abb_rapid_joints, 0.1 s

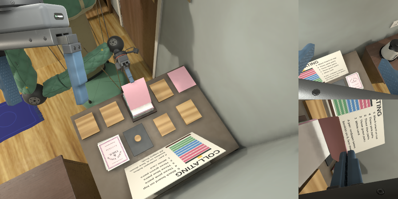R joints 20 20 -73 123 -51 -99 -16, 549 37 994, 93 -23 -28, 27 -7 96, 1. L joints 120 13 -90 96 80 -67 43, 760 -242 1591, 62 -38 -69, -67 -71 -21, 110. Torso joints 874. Base. Camera 946 -195 1859, -28 25 -93, 64 77 2
T_ROB_R: MoveAbsJ [19.6,19.6,-73.3,122.6,-50.5,-99.5,-15.7], vmax, fine, tool0;
T_ROB_R: g_MoveTo 1.4;
T_ROB_L: MoveAbsJ [119.7,13.1,-89.7,96.3,80.1,-66.7,42.8], vmax, fine, tool0;
T_ROB_L: g_MoveTo 110.0;
Set_torso [874.0];
Set_base [0.0,0.0,0.0];

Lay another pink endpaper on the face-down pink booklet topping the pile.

T_ROB_R: MoveAbsJ [18.9,19.5,-72.5,122.0,-48.5,-99.0,-15.3], vmax, fine, tool0;
T_ROB_R: g_MoveTo 0.4;
Set_base [0.0,0.2,0.0];
